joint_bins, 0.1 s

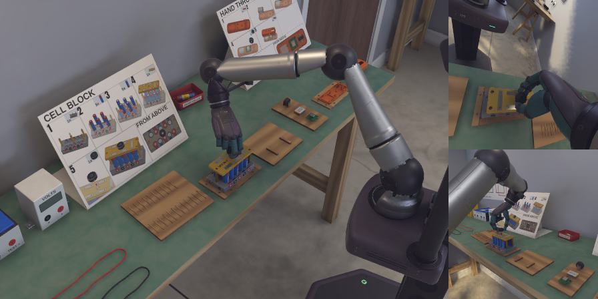R joints 23 50 48 64 -3 98 -120, 537 75 110, 0 0 -100, -75 66 0, 22, tips 15 28 124, 24 65 125, 6 65 125, -10 42 56, -22 42 51. Torso joints 592. Base. Camera 24 1193 1235, 32 -67 -68, -89 -45 2

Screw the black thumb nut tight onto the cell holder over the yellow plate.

128 128 128 128 128 127 128 18 128 128 128 128 128 128 128 128 128 128 128 128 128 128 128 128 128 128 128
